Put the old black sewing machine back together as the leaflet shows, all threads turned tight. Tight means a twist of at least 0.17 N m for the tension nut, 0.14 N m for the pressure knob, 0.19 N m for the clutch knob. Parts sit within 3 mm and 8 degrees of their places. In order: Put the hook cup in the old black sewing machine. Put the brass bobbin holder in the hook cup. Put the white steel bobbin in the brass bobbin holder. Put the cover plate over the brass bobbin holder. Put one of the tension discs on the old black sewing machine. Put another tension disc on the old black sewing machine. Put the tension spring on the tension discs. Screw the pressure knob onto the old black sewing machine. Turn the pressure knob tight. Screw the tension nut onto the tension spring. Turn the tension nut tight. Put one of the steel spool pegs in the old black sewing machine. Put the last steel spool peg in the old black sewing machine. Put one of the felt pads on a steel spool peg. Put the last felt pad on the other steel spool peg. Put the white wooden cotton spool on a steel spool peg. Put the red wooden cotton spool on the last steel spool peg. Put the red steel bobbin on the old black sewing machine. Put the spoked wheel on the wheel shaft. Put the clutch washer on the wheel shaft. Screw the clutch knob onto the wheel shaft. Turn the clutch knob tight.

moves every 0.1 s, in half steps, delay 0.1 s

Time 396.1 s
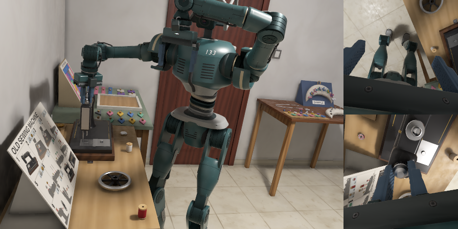C519 R418599554493600507573500568023e412553625 L506540505500600500412500547110e581497500

R500500500500538500500
R500500500500536500500
R500500500498536499500
R500500500498538499500
R500500500500538500500
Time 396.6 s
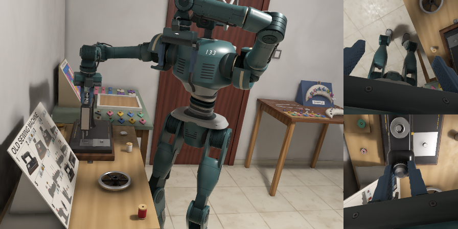C519 R418599554496600509592500539023e412553624 L506540505500600501412500547110e581497500

R500500500500538500500
R500500500500538500500
R500500500500538500500
R500500500500538500500
R500500500500538500500
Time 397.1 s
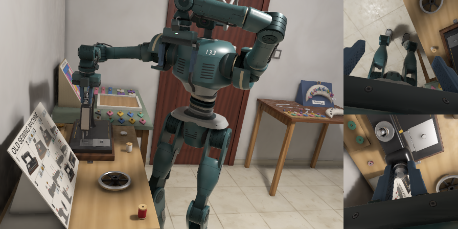C519 R418600554499600510600500503023e412554624 L506540505500600501412500547110e581497500

R501500498500538500500
R500500500500538500500e499494502
R500500500500538500500
R500500500500538500500
R501500498500534500500
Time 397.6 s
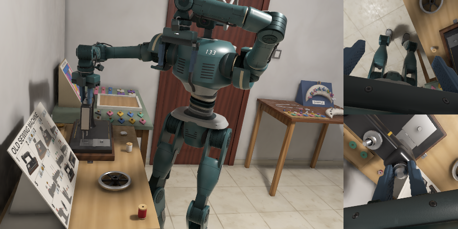C519 R418600554503600509595500468023e412553624 L506540505500600500412500547110e581497500

R501500498500522500500
hold
hold
R500500500500500500510
R500500500498500501508
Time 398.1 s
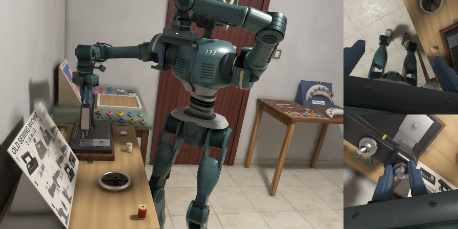C519 R418600554504600509588500452023e412553625 L506540505500600500412500547110e581497500

R501500498490500505500
R499502498483500509500
R500500500488500507500
R500500500
hold
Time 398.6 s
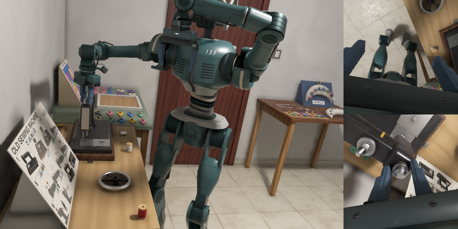C519 R418600554500600500588500452031e412552629 L506540505500600500412500547110e581497500

hold
hold
hold
R500500500500456500500
R500500500500412500500
R500500500500396500500
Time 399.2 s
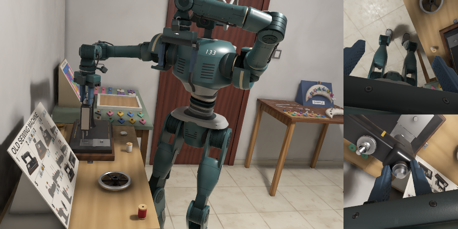C519 R418600554500600500593500463031e412552629 L506540505500600501412500547110e581497500

R500500500500396500500
R500500500500394500500
R500500500500394500500
R500500500500394500500
R500500500500394500500
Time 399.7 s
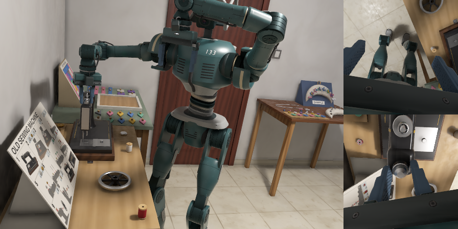C519 R418600554500600500582500557031e412552629 L506540505500600501412500547110e581497500

R500500500500394500500
R500500500500394500500
R500500500500394500500e499494502
R500500500500396500500
R498500499500394500500
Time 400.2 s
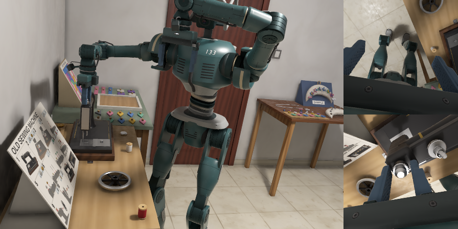C519 R418600554500600500497501600031e412551629 L506540505500600501412500547110e581497500

R500500500502394501500
R500500500501394502500
R500500500499394502500
R500500500500394500500
R500500500500402500500
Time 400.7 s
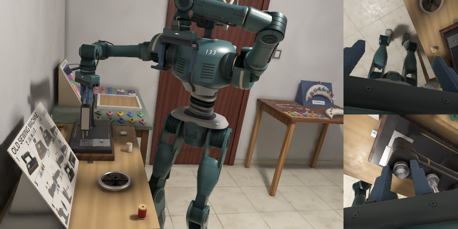C519 R418600554500600500415500552031e412551629 L506540505500600501412500547110e581497500

R500500500500438500500
hold
hold
R500500500500500500481
hold
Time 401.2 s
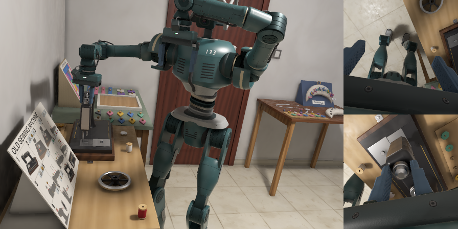C519 R418600554500600500400500508031e412551629 L506540505500600501412500547110e581497500

hold
hold
R500500500500508500500
R500500500500546500500
R500500500500588500500
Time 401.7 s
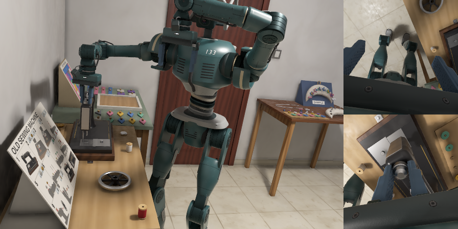C519 R418600554500600500400500510024e412551629 L506540505500600501412500547110e581497500

R500500500500608500500e499498502
R500500500500610500500
R500500500500610500500
R500500500498612499500
R500500500498612499500
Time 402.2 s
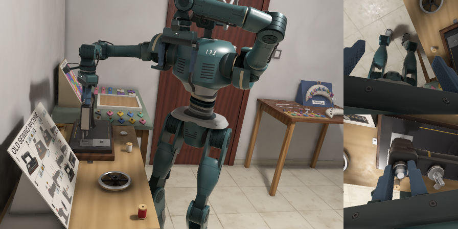C519 R418600554500600500449500586024e412551629 L506540505500600501412500547110e581497500

R500500500500612500500
R500500500498610499500
R501500498498610499500
R501500498500612500500e499496498
R501500498498612499500
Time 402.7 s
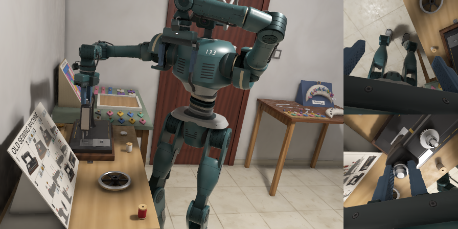C519 R418600554500600500549500587024e412552629 L506540505500600500412500547110e581497500

R501500498498612499500
R501500498500612500500
R501500498500612500500
R501500498498612499500
R501500498500612500500
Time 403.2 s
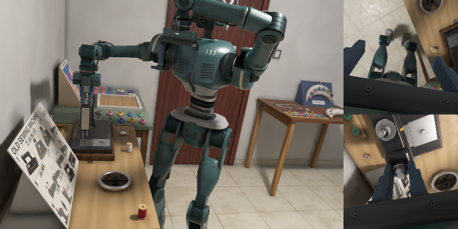C519 R418600554500600500600500502024e412552629 L506540505500600500412500547110e581497500

R501500498500610500500
R501500498498610499500
R501500498499612502500
R500500500500612500500
R500500500498612499500
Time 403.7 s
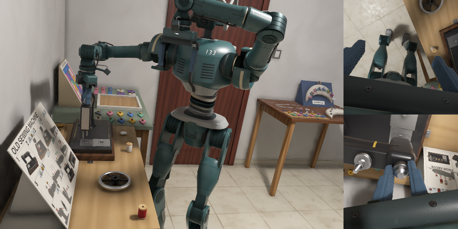C519 R418600554500600500551500414024e412553629 L506540505500600500412500547110e581497500

R500500500500612500500
R500500500500612500500e499496502
R500500500500612500500
R500500500500612500500
R500500500500610500500
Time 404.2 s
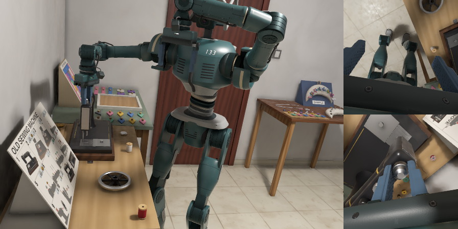C519 R418600554500600500452500412024e412552629 L506540505500600500412500547110e581497500

R500500500500604500500
R500500500500566500500
R500500500500524500500
hold
hold
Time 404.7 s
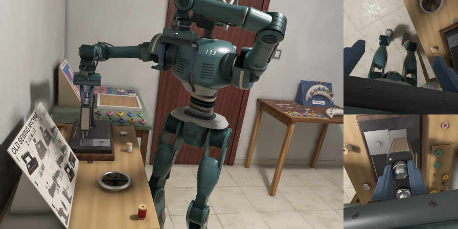C519 R418600554500600500406500465024e413553629 L506540505500600501412500547110e581497500

R500500500500500500510
R500500500500492500507
R500500500500454500500
R500500500500412500500
R500500500500392500500
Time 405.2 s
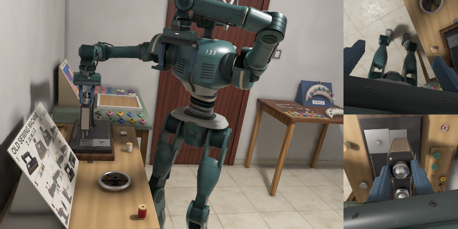C519 R418600554500600500412500452034e413553629 L506540505500600501412500547110e581497500

R500500500500390500500
R500500500500390500500
R500500500500390500500
R500500500500388500500
R500500500500388500500
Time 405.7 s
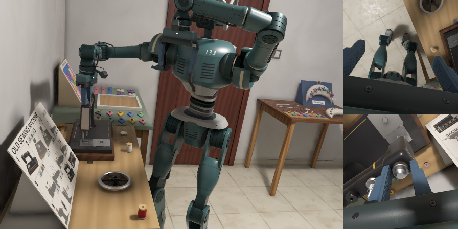C519 R418600554500600500495500400031e413553629 L506540505500600501412500547110e581497500

R500500500499388502500e499490504
R500500500500388500500
R500500500500388500500
R500500500500390500500
R500500500500388500500
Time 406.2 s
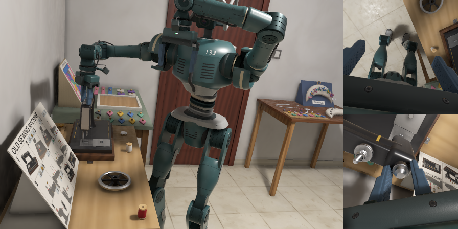C519 R418600554500600500584500445031e412552629 L506540505500600501412500547110e581497500

R500500500500388500500
R500500500500388500500
R500500500500388500500
R500500500500388500500
R500500500500390500500
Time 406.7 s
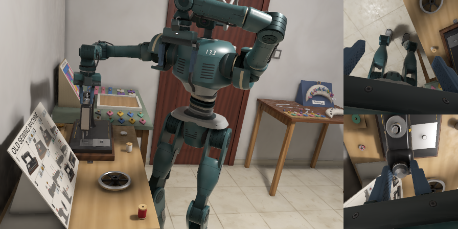C519 R418600554500600500589500545031e412552629 L506540505500600500412500547110e581497500

R500500500500390500500
R500500500500388500500
R500500500500388500500
R500500500500390500500e499492502
R500500500502390501500
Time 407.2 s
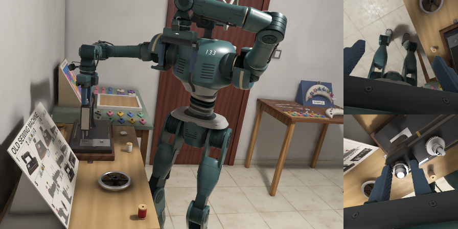C519 R418600554500600499506501600031e412552630 L506540505500600501412500547110e581497500

R498500499502390501500
R500500500500388500500
R500500500500388500500
R500500500500388500500
R500500500500396500500
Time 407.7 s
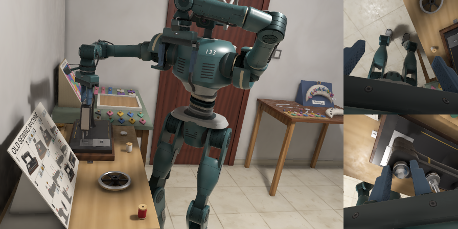C519 R418600554500600500417500556031e412551629 L506540505500600501412500547110e581497500

R500500500500436500500
R500500500500476500500
hold
R500500500500500500482
hold
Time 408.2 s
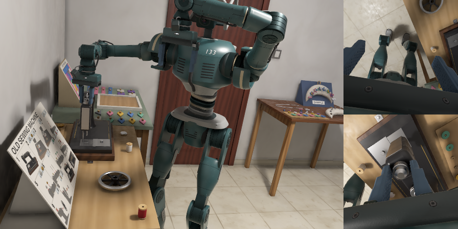C519 R418600554501600500400501509031e412551629 L506540505500600501412500547110e581497500

hold
hold
R500500500500508500500
R500500500500546500500
R500500500500588500500
